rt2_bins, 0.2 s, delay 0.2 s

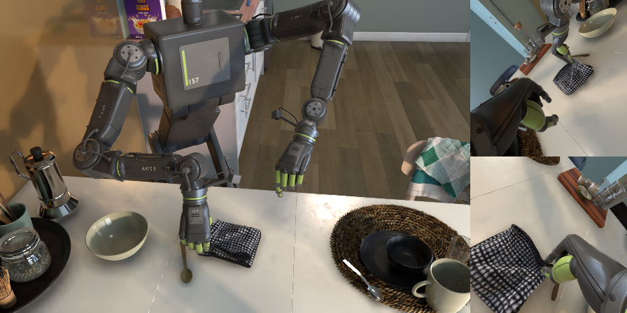R 512 -208 39, -18 9 -98, 88 -42 -20, 0, tips 15 34 125, 17 51 126, 6 44 70, -9 40 62, -21 40 56. L 504 38 127, 7 -12 -99, -49 86 -14, 18, tips 15 -24 125, 16 -69 126, 6 -44 74, -10 -40 66, -21 -39 59. Camera 1182 -425 814, -74 35 -58, 45 89 -4

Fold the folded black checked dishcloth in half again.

0 127 128 129 120 112 128 255 128 128 128 128 128 128 128 128 127 128 128 127 128 128 127 141 117 125 131 129 143 214 128 128 128 128 128 128 128 128 128 128 128 128 128 128 128
